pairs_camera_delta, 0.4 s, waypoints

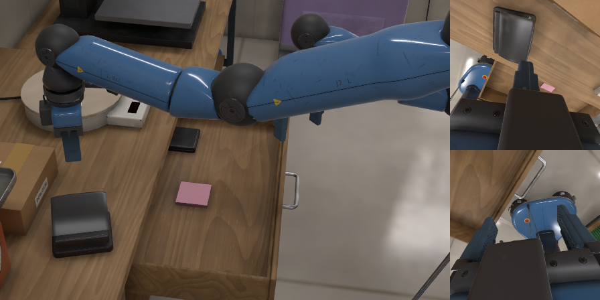R 158 -53 1430, -4 79 61, 79 -35 50, 94. L -282 7 1226, -4 79 61, -21 -60 77, 0. Camera 1072, 4 -79 -61

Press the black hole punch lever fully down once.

R: position x=-2 y=+30 z=+24 | L: position x=-1 y=+31 z=+24 grip=+1
